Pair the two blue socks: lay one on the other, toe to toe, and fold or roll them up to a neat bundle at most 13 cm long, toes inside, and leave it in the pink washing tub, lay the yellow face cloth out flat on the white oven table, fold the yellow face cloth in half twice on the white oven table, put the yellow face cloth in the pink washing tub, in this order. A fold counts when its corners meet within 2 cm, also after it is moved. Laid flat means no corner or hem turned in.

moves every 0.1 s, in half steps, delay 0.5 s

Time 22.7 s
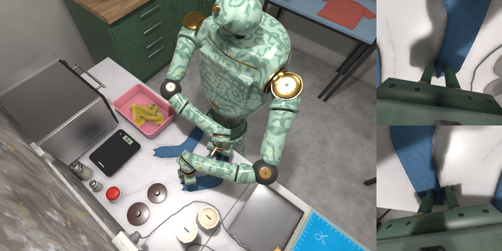C559 R536752353508600495411509544018e480674399 L497751324502600491518491402019e565683310

R505508496 L504508490
hold
L504508494
hold
hold
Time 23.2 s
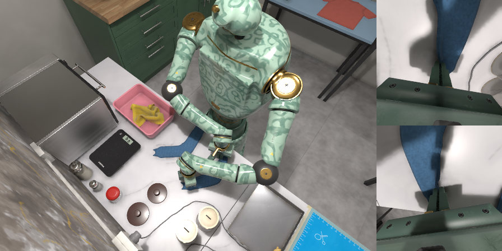C559 R538752352509600495411510544003e481675399 L497751321502600490519490402003e566683310

R500480500502500506500 L502482499504500500500
R499454503504502509500 L501454502510502502500
R494436507505504513500 L494432507514502503500
R490432513507504512500 L487430516513502501500
R482430514505504507500 L475428523507504501500
R473432518502506504500 L464432532503506501500
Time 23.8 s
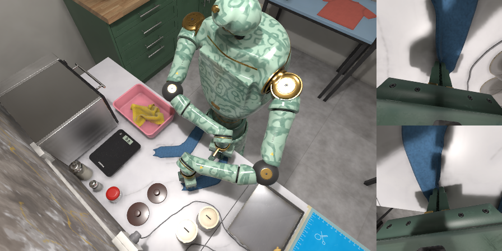C559 R538752352508600496411509544003e482676399 L498751320502600491519490402003e566683309

R464444528501508502500 L451444544502508499500
R456462535502508499500 L444460553500508500500
R452486541502506499500 L443484561500506500500
R450504547500504500500 L442504563
R450514551500504500500 L441516566500502500500
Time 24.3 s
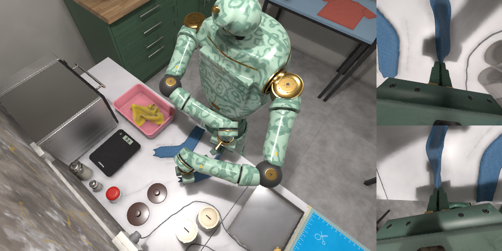C559 R535734354500600499412500547003e480663396 L494733323500600500517500401003e565675306

R452520550 L444520564498504501500
R463528546498504496500 L458526554496504500500
R472534542497504493500e456536546 L469534545492504501500
R477536538497504493500 L476538540490504502500
R480538536494504492500 L479538539489504500500
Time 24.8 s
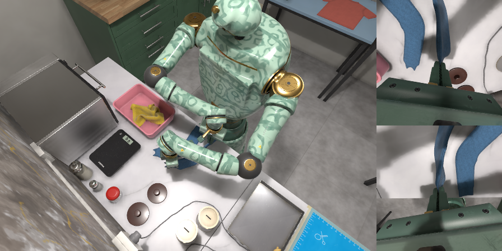C559 R522728364500600499415500552003e466655402 L478727339500600500511500401003e548671313

R482538536494502492500 L482536536489502500500
R482536536494502492500 L484534535489502500500
R485532532495502493500 L485532532491502499500
R486530530495502493500 L484530530492502501500
R487530527495502493500 L487530527494502500500
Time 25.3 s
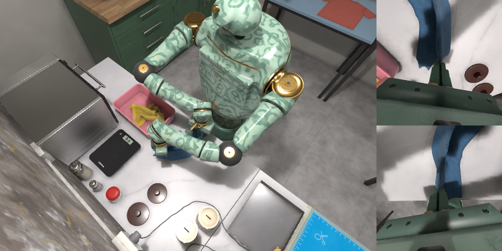C559 R513737376505600497417506555003e453661414 L468736353501600494508494400003e534675326

R488526524498502494500 L490528524494502500500
R495514513498500496500 L494514516
R499504503
hold
R500500500
